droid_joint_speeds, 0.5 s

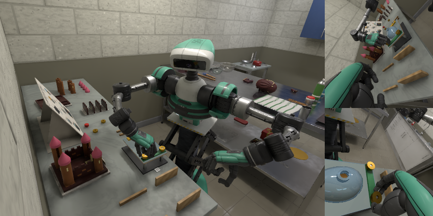R joints 97 15 -82 68 120 -86 -76, 494 46 92, 0 -1 -100, -63 78 0, 24, tips 14 28 125, 24 66 126, 7 68 126, -10 41 66, -22 39 59. L joints 101 82 -78 88 133 -74 -87, 518 367 187, 39 -13 -91, -4 99 -16, 16, tips 17 -26 107, 17 -69 108, 6 -44 74, -10 -40 66, -21 -39 60. Torso joints 206. Base. Camera 988 482 658, -72 -53 -45, -61 79 7

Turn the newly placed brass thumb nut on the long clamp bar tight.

[0.15, 0.50, -0.23, 0.88, -0.50, 0.97, 1.72, 0.92, 0.003, 0.018, -0.006, -0.002, -0.011, -0.003, -0.001, -0.014, -0.004, 0.000, 0.000, -0.008, 0.002, 0.000, -0.007, 0.00, 0.00, 0.00, 0.00, 0.00, 0.00, 0.00, 0.84, 0.000, 0.000, 0.000, 0.000, 0.000, 0.000, 0.000, 0.000, 0.000, 0.000, 0.000, 0.000, 0.000, 0.000, 0.000, -0.001, 0.000, 0.000, 0.000]
